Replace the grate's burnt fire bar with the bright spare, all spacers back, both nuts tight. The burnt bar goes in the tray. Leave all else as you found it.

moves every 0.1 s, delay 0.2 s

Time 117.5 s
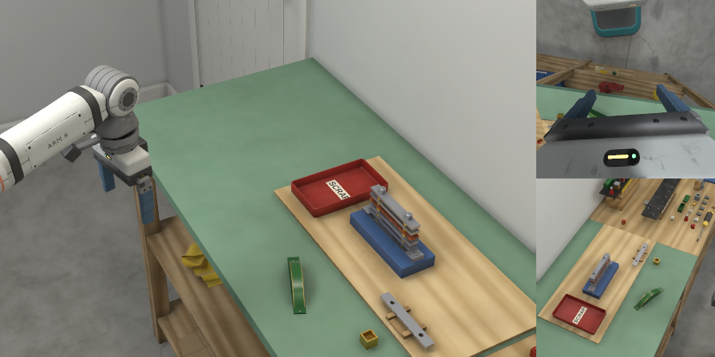C538 R437728530500600500433500574110e380685458

hold
B503500499
B509500495
B518500489
B528499481
B536499474
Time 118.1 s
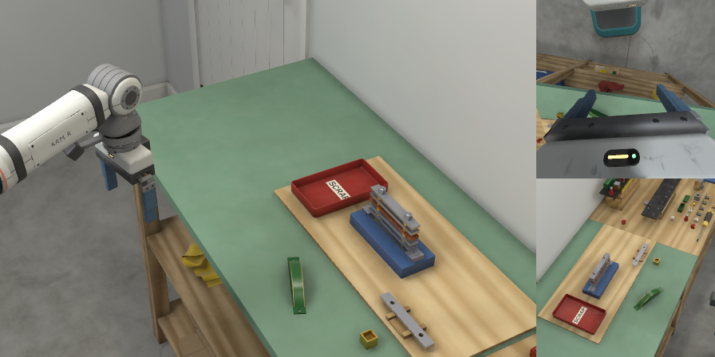C538 R439728531500600500433500574110e381685459

B543499469
R500500500 B549499464
B554498459
R501500500 B556497455
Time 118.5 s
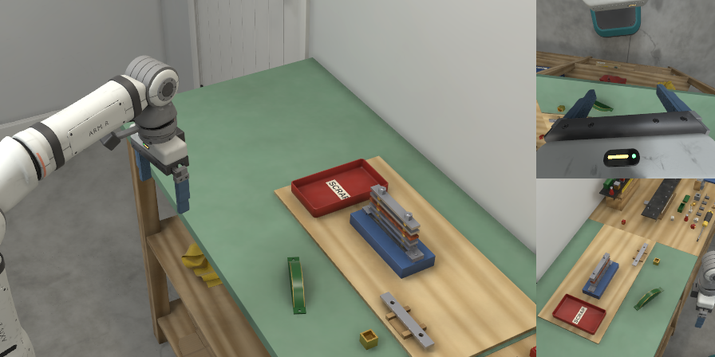C538 R458728539500600500437500578110e397685470

B556497454
B554496456
B551496460
B546495465
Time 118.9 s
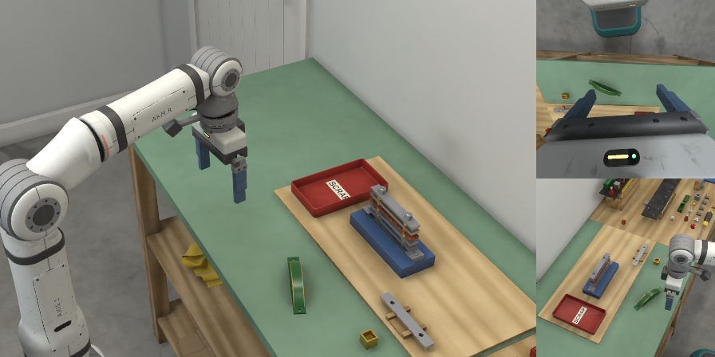C538 R481728545500600500444500583110e412685480

B539495471
B532494480
B523494491
R499500500 B514493501
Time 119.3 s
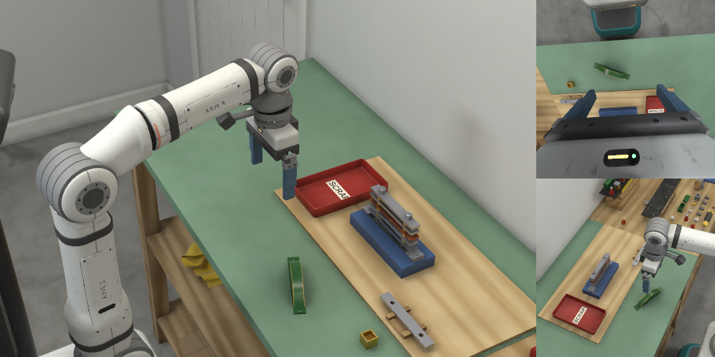C538 R505728547500600500453500588110e432685491

hold
hold
R499500500
hold
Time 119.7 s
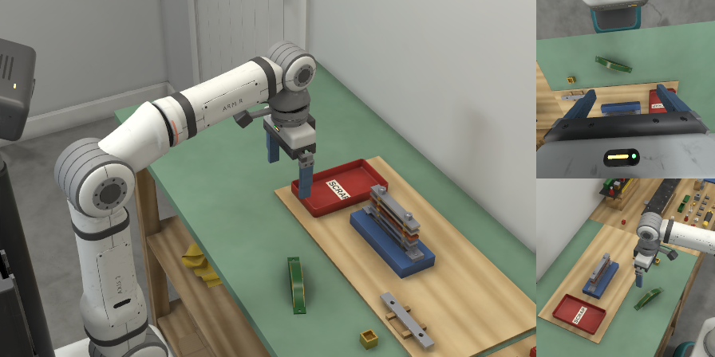C538 R508728548500600500454500589110e435685493

hold
hold
R504501502500505500460 B500500500
R510502504500511500460
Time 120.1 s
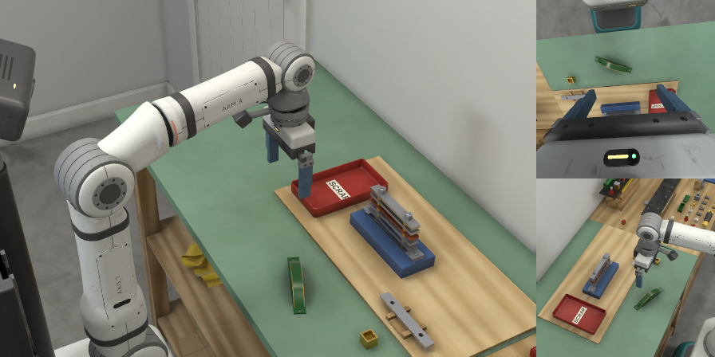C538 R508728549500600500454500589110e435685493

R519504509500522500460
R526505513500532500460
R535507517500541500460
R540509520500547500460
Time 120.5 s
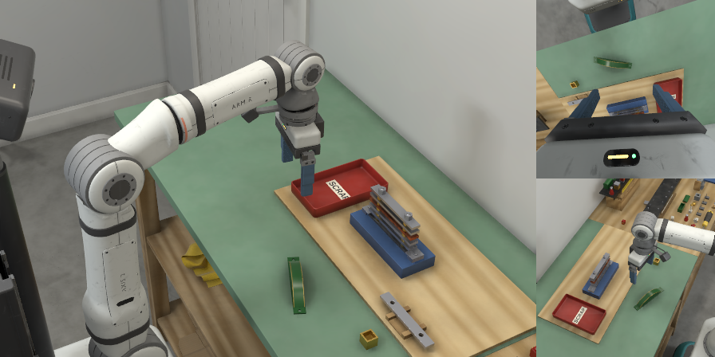C538 R513729551500600500475500597092e438685495

R543509521500550500460
R543509521500551499460
R543509520500552499500
R542510520500552499500
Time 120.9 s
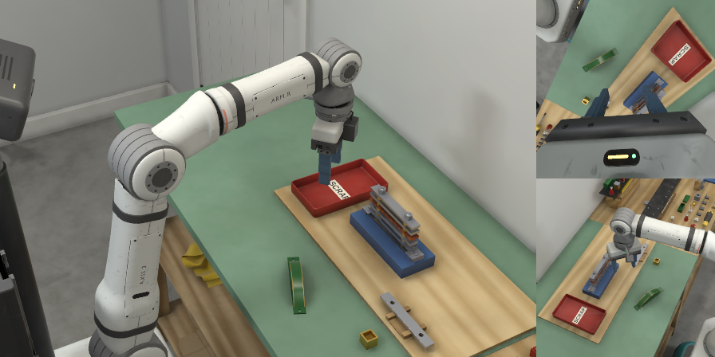C538 R532733560500600500549500587052e457688508

R543512521500551500500
R541513520500549500500
R536516517500543499500
R528517513500535499500
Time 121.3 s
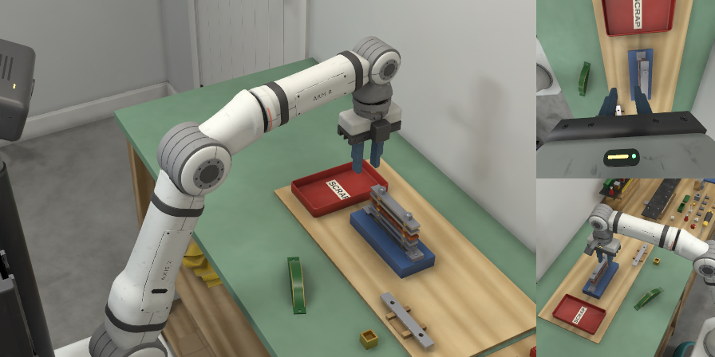C538 R550738569499600500595501531030e474696519

R518515509501522499500
R509513505501511499500
R502507501500504499500
hold
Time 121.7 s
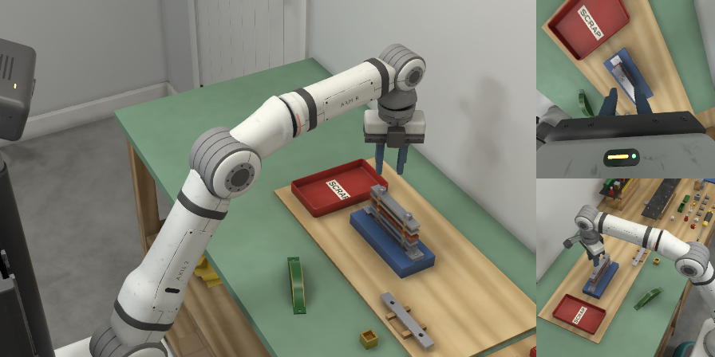C538 R559744573500600500600500497030e481700523

R500500500500500500500
hold
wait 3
R497505501500500500494
R495512502
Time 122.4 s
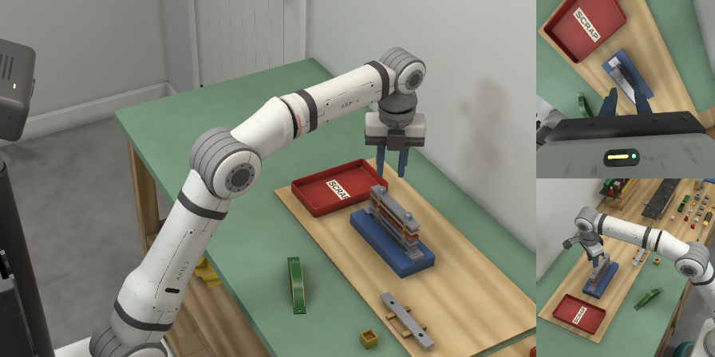C538 R559745573500600500600500495030e482701523

R493519503500499500500
R492523502
R495522501
R498516500
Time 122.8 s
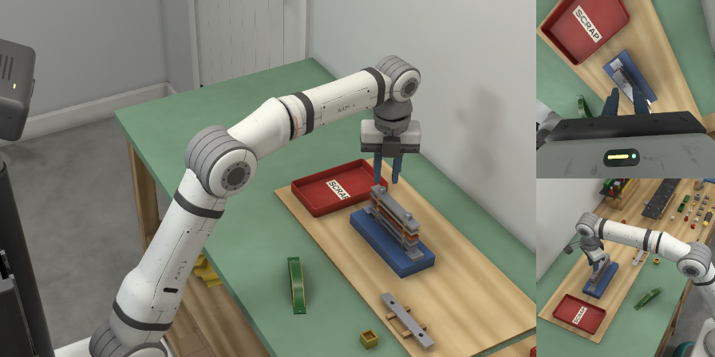C538 R557751574500600500600500496024e480700522

R500508500
R500502500
hold
R500500500500500500476
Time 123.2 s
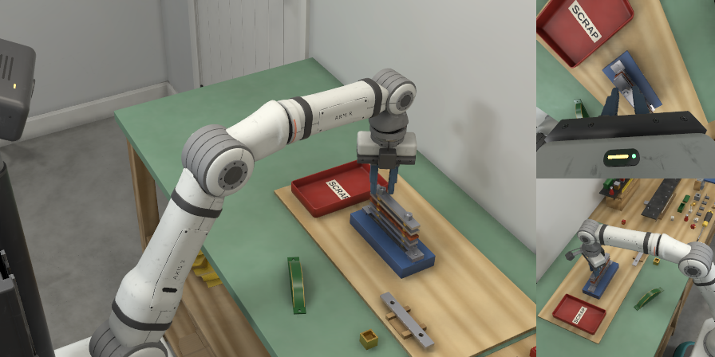C538 R556756574500600500600500496024e479699522

hold
hold
hold
hold
hold
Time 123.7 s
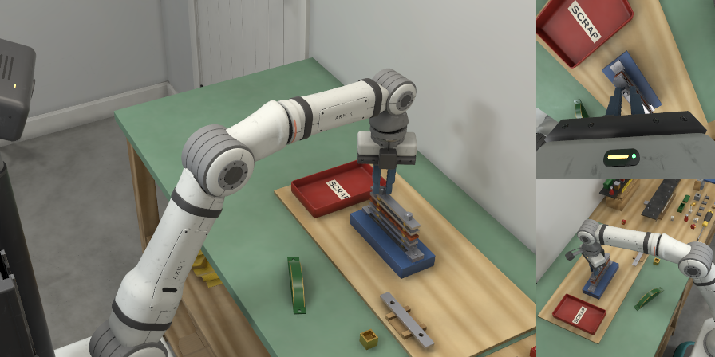C538 R556757574500600500600500496014e479699522

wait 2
R499500500500476500500
R499500500500452500500
R499500500500441501500
R499500500500441501500
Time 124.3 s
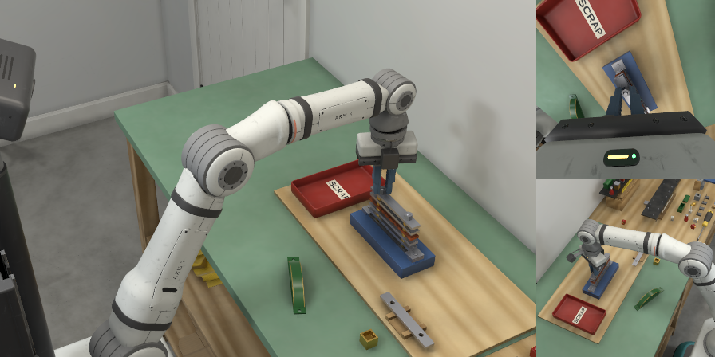C538 R556757574500600500598500518013e479699522

R498500500500440501500
R498500500500440500500
R498500499500440501500
R498500499500441501500
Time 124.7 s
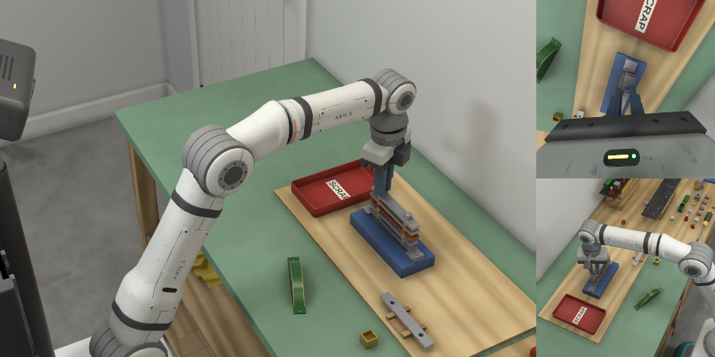C538 R556756574501600500551500586013e479699522

R498500499500441501500
R498500499499440501500
R498500499499440500500
R498500499499441500500
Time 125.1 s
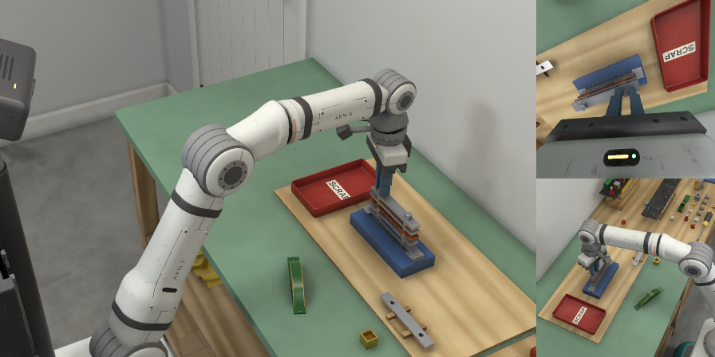C538 R556756575500600501469500595013e479699522

R498500498499441501500
R499500498499440501500
R499500498499440501500
R499500498500441500500
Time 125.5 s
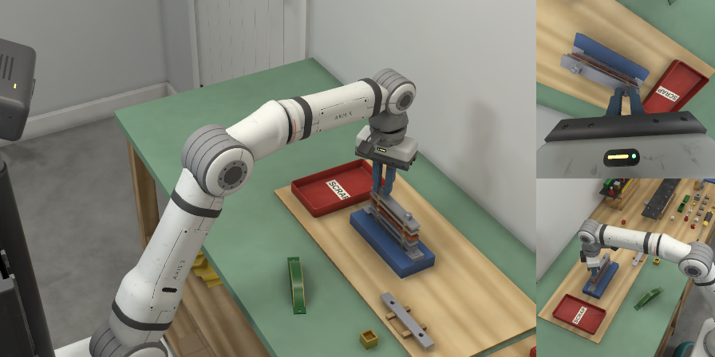C538 R556756575500600500404500529013e479699522

R499499498500441500500
R499499498499440500500
R499499498499440500500
R500499498499441500500
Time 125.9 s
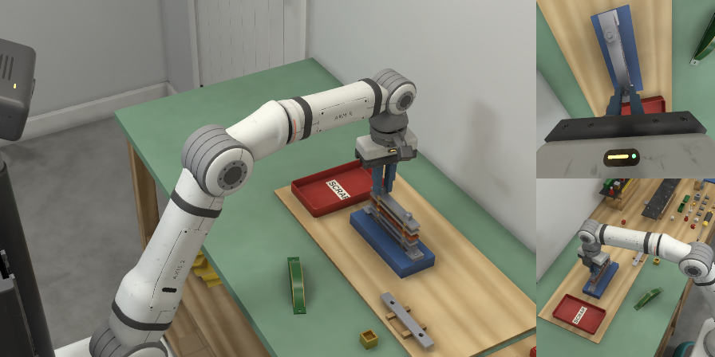C538 R556756575500600501415501447013e478699522

R500499499499441500500
R500499499499440500500
R500499499500440500500
R500499499500445500500
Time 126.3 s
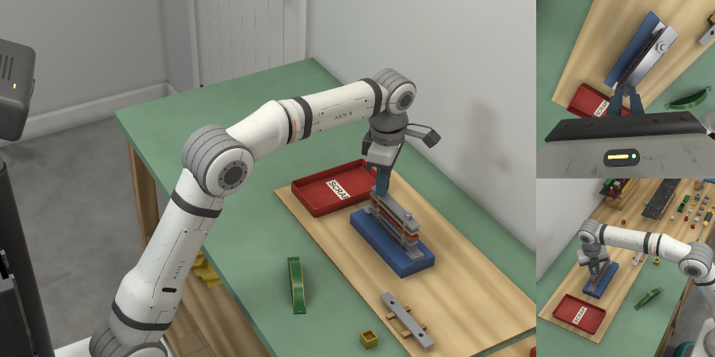C538 R556756575500600500474500403013e479699522

R500499499500465500500
R500500499500486500500
hold
hold
